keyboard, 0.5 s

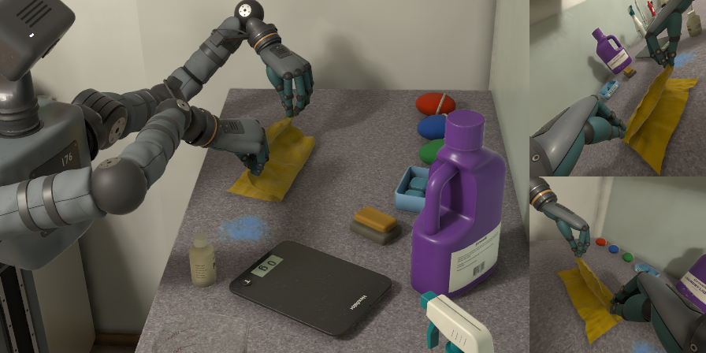R -65 799 1442, 12 91 39, 95 -22 22, 0, tips 15 42 126, 21 53 126, 3 49 127, -13 47 122, -28 49 109. L 17 794 1633, 15 97 -19, -59 24 77, 0, tips 13 -41 126, 22 -49 125, 4 -49 126, -13 -47 121, -28 -49 110. Camera 879, -2 50 86, 100 5 0

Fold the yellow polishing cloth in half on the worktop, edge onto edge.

R> a3 f18 w2 q1 L> f21 w2 e2
